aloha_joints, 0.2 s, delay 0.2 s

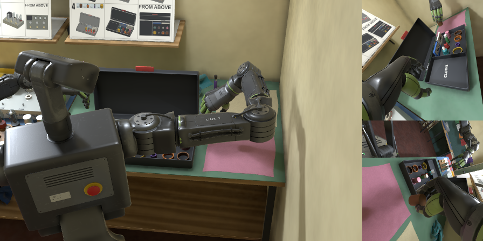R joints 86 105 -91 91 132 -82 -119, 298 -518 945, 32 2 -95, -6 100 0, 31, tips 16 23 124, 21 69 125, 3 69 125, -12 63 122, -28 66 109. L joints 87 31 -85 101 97 -48 -12, 449 -45 991, 2 -17 -98, -19 97 -17, 55, tips 15 -12 124, 21 -82 125, 4 -82 126, -13 -82 122, -28 -85 109. Torso joints 400. Base. Camera -879 -81 1953, 75 -20 -63, -29 -96 -4
[1.520, 0.534, -1.482, 1.767, 1.701, -0.830, -0.205, 0.58, 0.015, -0.012, 0.124, 0.021, -0.082, 0.125, 0.004, -0.082, 0.126, -0.013, -0.082, 0.122, -0.028, -0.085, 0.109, 1.505, 1.835, -1.597, 1.587, 2.299, -1.436, -2.072, 0.32, 0.016, 0.023, 0.124, 0.021, 0.069, 0.125, 0.003, 0.069, 0.125, -0.012, 0.063, 0.122, -0.028, 0.066, 0.109, 0.400, 0.000, 0.000, 0.000]

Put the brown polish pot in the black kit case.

[1.519, 0.534, -1.483, 1.766, 1.701, -0.830, -0.206, 0.58, 0.015, -0.012, 0.124, 0.021, -0.081, 0.125, 0.004, -0.081, 0.126, -0.013, -0.082, 0.122, -0.027, -0.085, 0.109, 1.500, 1.940, -1.592, 1.853, 2.286, -1.472, -2.118, 0.17, 0.017, 0.042, 0.119, 0.021, 0.059, 0.123, 0.004, 0.060, 0.123, -0.012, 0.063, 0.122, -0.028, 0.065, 0.109, 0.400, 0.000, 0.000, 0.000]
